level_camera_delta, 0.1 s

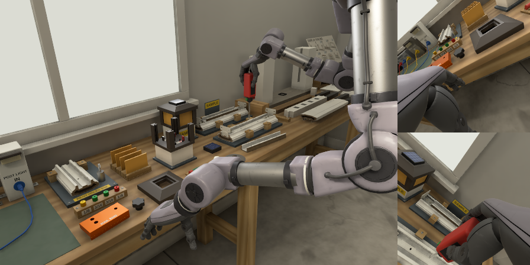R 221 281 1272, 3 100 7, -68 -3 73, 35, tips 26 22 124, 23 73 126, 5 71 125, -13 66 121, -32 67 110. L -84 519 573, 0 100 0, 85 0 -53, 96, tips 15 12 123, 26 -105 124, 5 -106 125, -16 -106 122, -40 -102 103. Base. Camera 1264, -1 37 93, 100 4 0

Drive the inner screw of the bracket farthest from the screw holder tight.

R458500461500486500485t500530489i498480495m500492497r500498499l500500500 L499500500500500500500 B500500500
